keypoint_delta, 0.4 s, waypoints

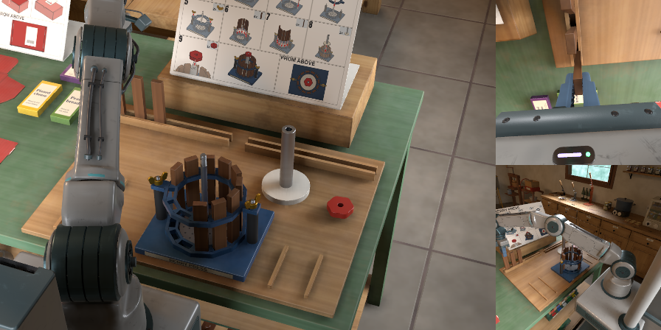R -293 1026 1503, 0 100 0, -33 0 -94, 11. Base. Camera 1186, 0 66 75, 100 -1 0

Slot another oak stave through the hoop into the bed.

R506440351498500488502500510 B500500500
